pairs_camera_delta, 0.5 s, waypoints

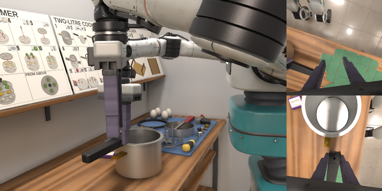R -72 130 750, 0 99 10, 85 6 -53, 34. L -57 62 508, 2 99 16, 0 16 -99, 55. Base. Camera 412, -3 -99 -16

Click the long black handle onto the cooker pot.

R: position x=-5 y=-3 z=+7 rotation rx=+0.1 ry=+0.4 rz=+0.6 grip=-10 | L: position x=+0 y=+0 z=+0 | base forward=+0 left=+0 turn_left=+0.0
